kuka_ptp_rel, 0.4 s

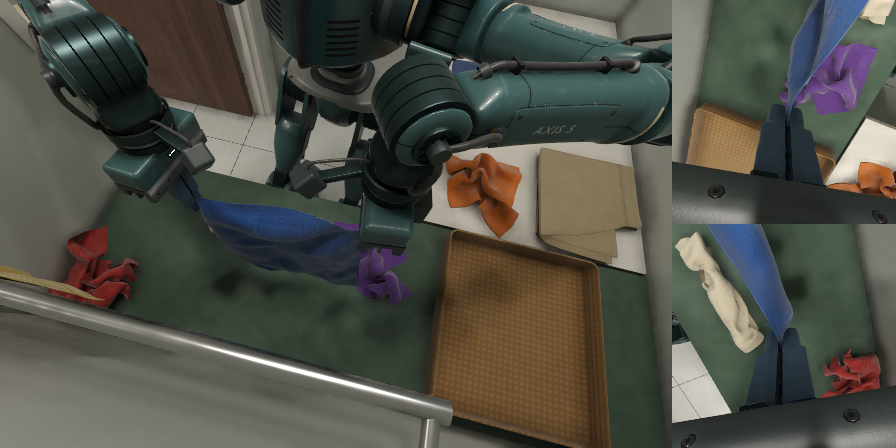R joints 122 19 -109 91 115 -73 -28, 480 -20 1112, 16 12 -98, 98 7 17, 2. L joints 125 53 -103 109 107 -94 -19, 434 239 1143, 14 2 -99, -95 -29 -14, 2. Torso joints 414. Base. Camera 577 235 1530, -34 -11 -93, -41 91 5

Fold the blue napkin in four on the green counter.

R: PTP_REL {A1 1.43, A2 -0.67, A3 0.60, A4 -1.55, A5 0.66, A6 -5.87, A7 -5.40}
R: GRIP(0.0)
L: PTP_REL {A1 -1.52, A2 1.11, A3 -0.08, A4 1.96, A5 -0.83, A6 0.44, A7 -4.88}
L: GRIP(0.0)
